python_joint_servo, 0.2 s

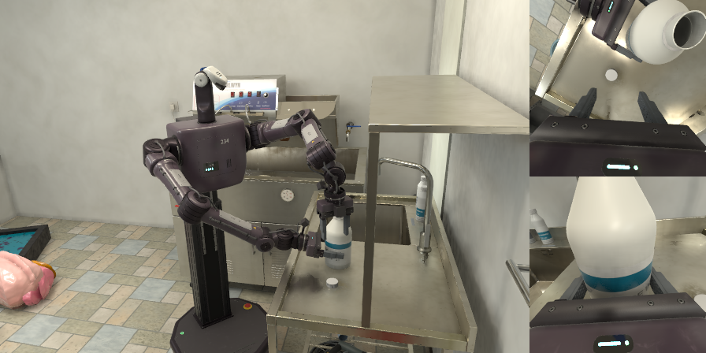R joints 65 -3 -117 62 26 -16 -99, 567 271 893, 59 79 -18, 80 -60 -1, 89. L joints 110 12 -125 51 -77 33 114, 644 184 1016, 2 0 -100, 22 98 1, 70. Torso joints 736. Camera 1576 -600 1656, -82 46 -34, 51 86 -5
right.servo_j([1.129, -0.059, -2.038, 1.084, 0.456, -0.287, -1.726])
right.gripper.move(0.089)
left.servo_j([1.921, 0.217, -2.190, 0.897, -1.341, 0.579, 1.998])
left.gripper.move(0.070)
torso.move(0.736)

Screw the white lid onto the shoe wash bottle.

right.servo_j([1.129, -0.059, -2.038, 1.084, 0.455, -0.287, -1.725])
right.gripper.move(0.080)
left.servo_j([1.807, 0.160, -2.174, 0.799, -1.298, 0.535, 2.095])
